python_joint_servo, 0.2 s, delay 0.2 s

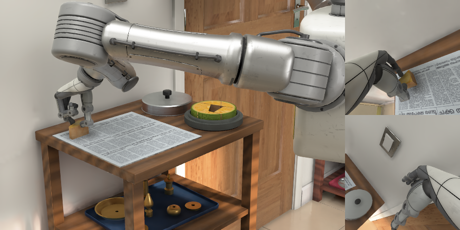R joints 73 85 -33 93 -95 92 -154, 585 -381 330, 0 0 -100, 100 0 0, 104, tips 9 -10 133, 25 112 135, 7 113 135, -11 113 131. L joints 95 42 -102 105 52 -58 94, 705 33 32, 0 0 -100, -99 10 0, 9, tips 17 -33 122, 18 -69 123, 7 -47 73, -11 -44 64. Torso joints 547. Camera -114 1210 546, 40 -86 -33, -91 -42 -1
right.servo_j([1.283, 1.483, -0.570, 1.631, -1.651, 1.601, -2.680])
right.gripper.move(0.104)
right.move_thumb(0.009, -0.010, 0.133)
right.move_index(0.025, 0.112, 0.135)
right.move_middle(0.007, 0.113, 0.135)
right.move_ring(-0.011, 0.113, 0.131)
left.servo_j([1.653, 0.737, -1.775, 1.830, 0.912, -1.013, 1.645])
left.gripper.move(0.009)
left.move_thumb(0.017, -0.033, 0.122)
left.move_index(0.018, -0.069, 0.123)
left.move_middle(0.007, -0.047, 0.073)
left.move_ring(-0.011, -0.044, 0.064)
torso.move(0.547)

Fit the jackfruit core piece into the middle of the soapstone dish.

left.servo_j([1.658, 0.740, -1.771, 1.831, 0.919, -1.014, 1.641])
left.gripper.move(0.000)
left.move_thumb(0.017, -0.037, 0.121)
left.move_index(0.019, -0.065, 0.122)
left.move_middle(0.007, -0.048, 0.071)
left.move_ring(-0.011, -0.045, 0.062)
